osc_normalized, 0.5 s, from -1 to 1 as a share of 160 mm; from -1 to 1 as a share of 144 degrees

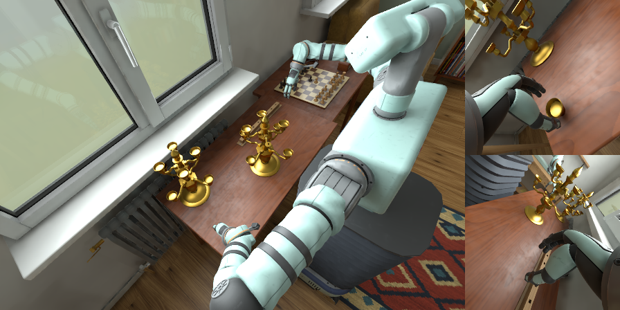R 481 -334 170, -1 -1 -100, 1 100 -1, 53, tips 13 7 104, 20 72 105, 6 72 105. L 306 401 54, 0 0 -100, -100 -1 0, 57, tips 13 -4 104, 20 -74 105, 6 -75 105. Base. Camera 37 536 909, 46 -41 -79, -76 -64 -11

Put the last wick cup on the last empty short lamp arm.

[-0.015, -0.068, -0.046, 0.001, 0.000, 0.000, -0.31, 0.000, 0.000, 0.000, 0.000, 0.000, 0.000, 0.000, 0.000, 0.000, -0.001, -0.001, -0.002, 0.000, -0.003, 0.000, -0.43, 0.000, 0.000, 0.000, 0.000, 0.000, 0.000, 0.000, 0.000, 0.000, 0.000, 0.000, 0.000]
